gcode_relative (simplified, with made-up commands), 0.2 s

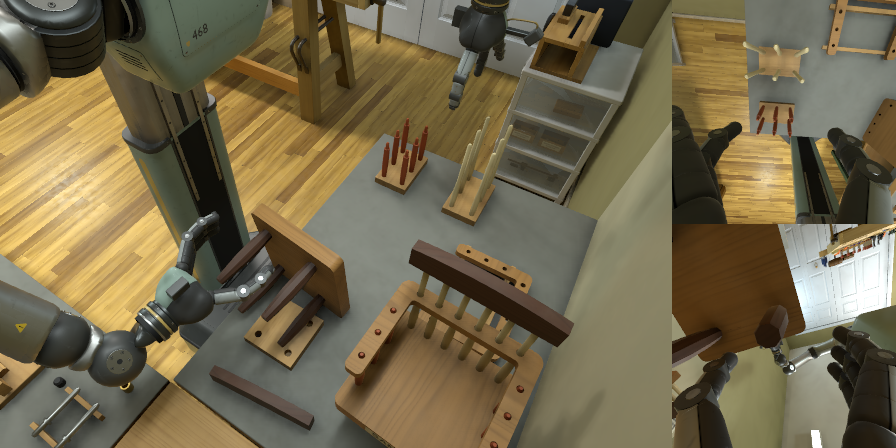R 329 -255 212, 11 99 2, -97 10 24, 106, tips 0 -63 145, 23 61 147, 0 61 147, -23 59 147. L 512 224 317, 0 0 -100, 0 -100 0, 98, tips 0 60 146, 23 -103 129, 0 -56 147, -23 -103 129. Base. Camera 694 -523 823, -33 52 -79, 84 54 0

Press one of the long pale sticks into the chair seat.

T1 G91 G1 X6.3 Y5.8 Z4.5 A-7.4 B7.9 C-1.0 S87.8
T1 M100 (thumb) 0.0 4.4 -0.1
T1 M100 (index) 0.0 -6.7 -0.2
T1 M100 (middle) 0.0 -7.3 -0.2
T1 M100 (ring) 0.0 -6.7 -0.1
T2 G91 G1 X0.0 Y0.0 Z0.0 A0.0 B0.0 C0.0 S82.2
T2 M100 (thumb) 0.0 -4.0 -0.3
T2 M100 (middle) 0.0 6.8 0.0
